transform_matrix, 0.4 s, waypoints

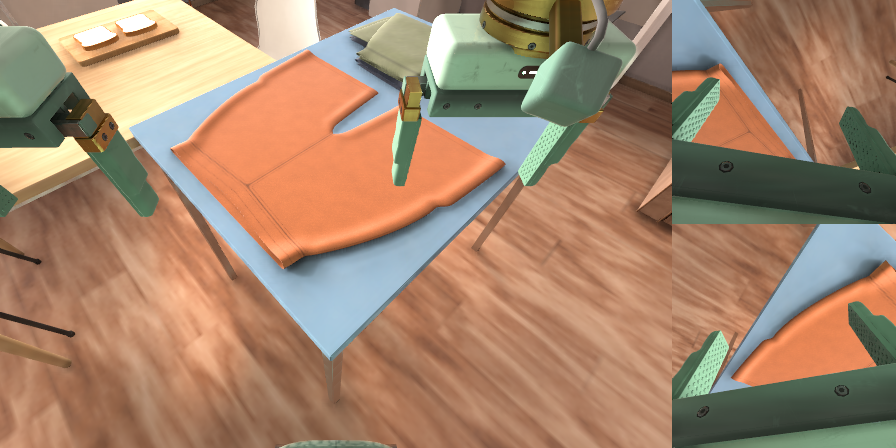R 394 -119 262, 0 0 -100, 0 100 0, 110. L 350 217 273, 0 0 -100, 0 100 0, 110. Base. Head 0 55. Camera 185 0 473, 57 0 -82, 0 -100 0
right matrix: -1.000 0.000 -0.002 0.394 0.000 1.000 -0.001 -0.119 0.002 -0.001 -1.000 0.262; gripper: 0.110
left matrix: -1.000 -0.002 -0.001 0.350 -0.002 1.000 -0.002 0.217 0.001 -0.002 -1.000 0.273; gripper: 0.110
base: 0.000 0.000 0.000
head: 0.000 0.961

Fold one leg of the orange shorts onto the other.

right matrix: -1.000 0.000 -0.001 0.394 0.000 1.000 0.000 -0.119 0.001 0.000 -1.000 0.262
left matrix: -1.000 -0.002 -0.001 0.350 -0.002 1.000 -0.001 0.216 0.001 -0.001 -1.000 0.273
base: 0.011 -0.088 0.254
